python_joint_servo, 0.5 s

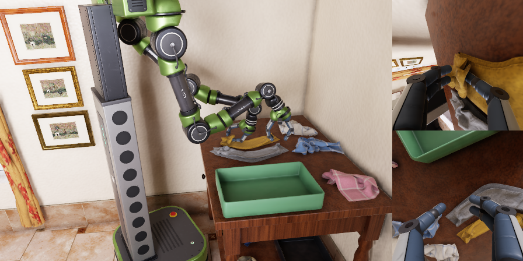R joints 10 7 110 -18 -81 -155, 538 -339 902, 0 0 -100, -78 62 0, 43, tips 0 -31 145, 12 30 147, -12 30 146. L joints -38 38 40 -3 -88 162, 475 -41 798, -42 64 -64, 35 -53 -77, 22, tips 0 20 146, 12 -19 147, -12 -20 147. Torso joints 629. Base. Camera -327 -1252 1542, 39 81 -43, 89 -46 -5
right.servo_j([0.181, 0.128, 1.918, -0.312, -1.415, -2.701])
right.gripper.move(0.043)
right.move_thumb(0.000, -0.031, 0.145)
right.move_index(0.012, 0.030, 0.147)
right.move_middle(-0.012, 0.030, 0.146)
left.servo_j([-0.671, 0.671, 0.698, -0.058, -1.538, 2.834])
left.gripper.move(0.022)
left.move_thumb(0.000, 0.020, 0.146)
left.move_index(0.012, -0.019, 0.147)
left.move_middle(-0.012, -0.020, 0.147)
torso.move(0.629)
base.move(0.000, 0.000, 0.000)

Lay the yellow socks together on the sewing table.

right.move_thumb(0.000, -0.030, 0.145)
left.servo_j([-0.658, 0.550, 0.985, 0.000, -1.528, 2.814])
left.gripper.move(0.036)
left.move_thumb(0.000, 0.030, 0.146)
left.move_index(0.012, -0.029, 0.147)
left.move_middle(-0.012, -0.029, 0.147)
